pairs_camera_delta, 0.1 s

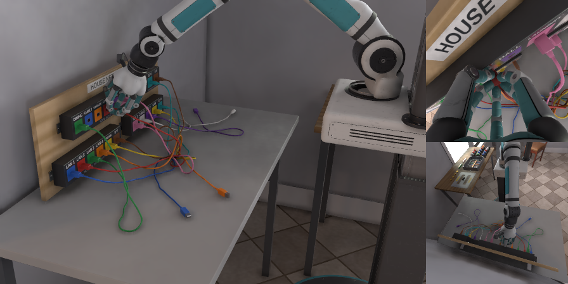R -294 -100 1456, -50 70 51, 80 60 -5, 15, tips 0 -20 146, 13 -4 146, 9 10 144, -9 10 144, -12 -3 145. Base. Camera 707, 3 -91 -41

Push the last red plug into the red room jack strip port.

position x=+1 y=+1 z=+1 rotation rx=+0.9 ry=-0.8 rz=+2.4 grip=-2 thumb thumb_x=+0 thumb_y=-1 thumb_z=+0 index index_x=+5 index_y=-2 index_z=-1 middle middle_x=+2 middle_y=+6 middle_z=+2 ring ring_x=-3 ring_y=+6 ring_z=+2 little little_x=-5 little_y=-3 little_z=+0 | base forward=+0 left=+0 turn_left=+0.0
